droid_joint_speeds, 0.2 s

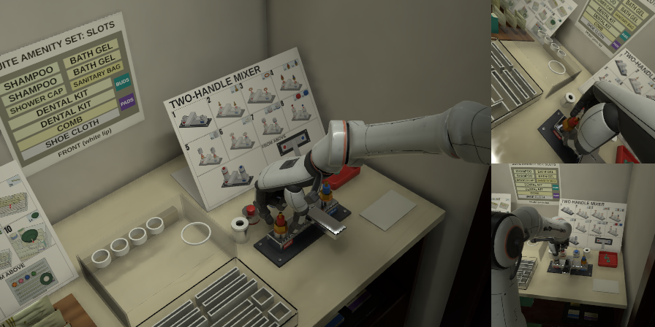R joints 5 6 118 26 29 -57, 614 26 83, -1 0 -100, 95 31 -1, 22, tips 21 36 177, 22 97 178, 9 62 105, -14 57 94, -30 55 85. Torso joints 408. Base. Camera -11 595 964, 61 -47 -64, -64 -76 -6

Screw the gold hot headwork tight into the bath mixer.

[0.22, 0.21, -0.26, 0.45, 0.76, -1.69, 0.84, 0.000, 0.000, 0.000, 0.000, 0.000, 0.000, 0.000, 0.000, 0.000, 0.000, 0.000, 0.000, 0.000, 0.000, 0.000, 0.000, 0.000, 0.000, 0.00]
